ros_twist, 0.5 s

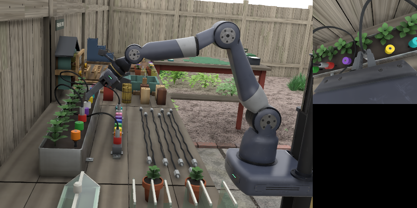R 735 -14 155, 71 1 -71, -1 -100 -2, 15. Base. Camera 626 1259 472, -11 -96 -26, -99 9 7

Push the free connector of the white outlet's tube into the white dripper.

twist: {linear: {x: 0.002, y: 0.000, z: -0.027}, angular: {x: 0.01, y: 0.06, z: 0.00}}
gripper: {position: 0.000}
cmd_vel: {linear: {x: 0.000, y: 0.000}, angular: {z: 0.000}}
